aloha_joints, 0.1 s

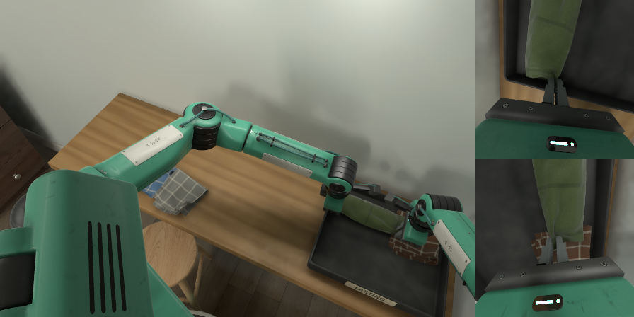R joints 98 29 -126 72 -72 52 105, 740 -229 45, 14 10 -99, 92 35 17, 9. L joints 79 9 -94 74 72 -74 -2, 676 -44 47, 19 -6 -98, -92 -36 -16, 4. Torso joints 683. Base. Camera 129 -166 927, 43 42 -80, 70 -71 0
[1.385, 0.162, -1.635, 1.290, 1.257, -1.291, -0.034, 0.03, 1.707, 0.503, -2.197, 1.249, -1.252, 0.913, 1.837, 0.08, 0.683, 0.000, 0.000, 0.000]

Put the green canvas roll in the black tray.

[1.376, 0.163, -1.649, 1.326, 1.234, -1.288, 0.008, 0.05, 1.692, 0.539, -2.178, 1.300, -1.308, 0.904, 1.874, 0.06, 0.683, 0.000, 0.000, 0.000]
